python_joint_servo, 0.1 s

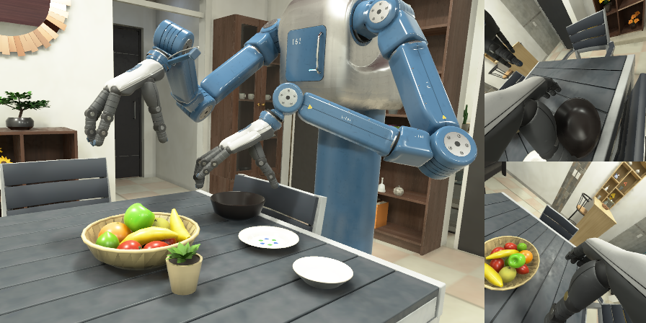R joints 50 6 -48 87 13 -91 47, 831 54 968, 0 0 -100, 100 0 0, 136, tips 21 -15 175, 30 148 177, 6 149 178, -18 150 173, -40 147 146. L joints 9 34 -32 126 30 -74 11, 556 127 829, -1 0 -100, -82 58 0, 136, tips 21 38 162, 30 -170 162, 6 -171 162, -18 -172 157, -41 -168 129. Torso joints 442. Camera 1182 919 1061, -62 -77 -16, -78 62 4
right.servo_j([0.871, 0.105, -0.830, 1.511, 0.233, -1.587, 0.814])
right.gripper.move(0.136)
right.move_thumb(0.021, -0.015, 0.175)
right.move_index(0.030, 0.148, 0.177)
right.move_middle(0.006, 0.149, 0.178)
right.move_ring(-0.018, 0.150, 0.173)
right.move_little(-0.040, 0.147, 0.146)
left.servo_j([0.160, 0.599, -0.552, 2.196, 0.516, -1.295, 0.196])
left.gripper.move(0.136)
left.move_thumb(0.021, 0.038, 0.162)
left.move_index(0.030, -0.170, 0.162)
left.move_middle(0.006, -0.171, 0.162)
left.move_ring(-0.018, -0.172, 0.157)
left.move_little(-0.041, -0.168, 0.129)
torso.move(0.442)

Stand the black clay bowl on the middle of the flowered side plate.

left.servo_j([0.164, 0.612, -0.556, 2.195, 0.546, -1.283, 0.167])
left.move_little(-0.040, -0.168, 0.129)
